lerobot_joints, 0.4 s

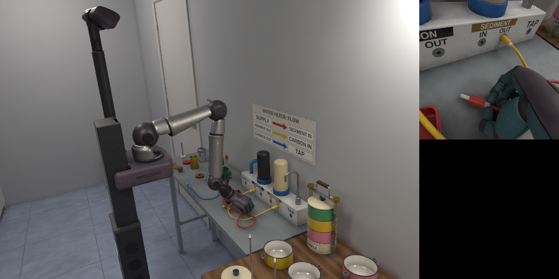R joints 4 81 -9 109 7 -50 50, 493 -100 819, 32 25 -91, 62 -78 0, 0, tips 17 34 107, 19 55 108, 6 43 74, -10 40 66, -21 39 60. Torso joints 872. Base. Camera -213 -1380 1701, 37 87 -32, 91 -41 -9
{"j1.pos": 4.4, "j2.pos": 80.7, "j3.pos": -8.6, "j4.pos": 108.6, "j5.pos": 7.2, "j6.pos": -50.4, "j7.pos": 50.5, "grip.pos": 0, "thumb_x.pos": 17.4, "thumb_y.pos": 33.8, "thumb_z.pos": 106.6, "index_x.pos": 18.6, "index_y.pos": 54.6, "index_z.pos": 108.5, "middle_x.pos": 6.1, "middle_y.pos": 43.2, "middle_z.pos": 74.3, "ring_x.pos": -9.7, "ring_y.pos": 40.2, "ring_z.pos": 66.3, "little_x.pos": -21.5, "little_y.pos": 38.8, "little_z.pos": 59.5, "t1.pos": 872.0, "forward.pos": 0.0, "left.pos": 0.0, "turn_left.pos": 0.0}

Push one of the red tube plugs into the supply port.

{"j1.pos": 4.4, "j2.pos": 79.7, "j3.pos": -8.7, "j4.pos": 109.4, "j5.pos": 6.9, "j6.pos": -50.3, "j7.pos": 50.5, "grip.pos": 0, "thumb_x.pos": 21.4, "thumb_y.pos": 60.2, "thumb_z.pos": 89.1, "index_x.pos": 24.4, "index_y.pos": 32.2, "index_z.pos": 89.7, "middle_x.pos": 6.2, "middle_y.pos": 43.3, "middle_z.pos": 69.1, "ring_x.pos": -9.7, "ring_y.pos": 40.2, "ring_z.pos": 61.2, "little_x.pos": -20.2, "little_y.pos": 39.9, "little_z.pos": 54.8, "t1.pos": 872.0, "forward.pos": 0.1, "left.pos": 0.0, "turn_left.pos": 0.0}
